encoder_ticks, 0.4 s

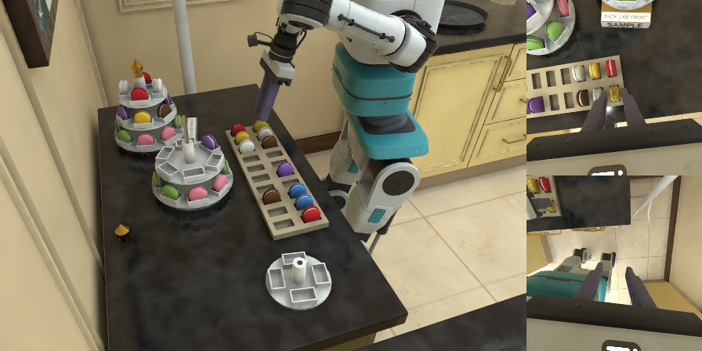R joints 134 52 -88 134 -45 97 -95, 240 -179 249, 0 0 -100, 0 -100 0, 50. L joints 120 21 -117 128 -94 69 117, 375 85 70, 31 7 -95, 20 -98 -1, 31. Torso joints 391. Base. Camera 472 1120 707, -7 -76 -64, -99 10 -1
3569,2641,1044,3569,1532,3148,964,50,3410,2283,716,3509,976,2834,3378,31,391,0,0,2048

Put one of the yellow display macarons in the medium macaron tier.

3569,2642,1044,3568,1532,3148,964,50,3402,2280,710,3509,963,2832,3388,31,391,0,0,2048
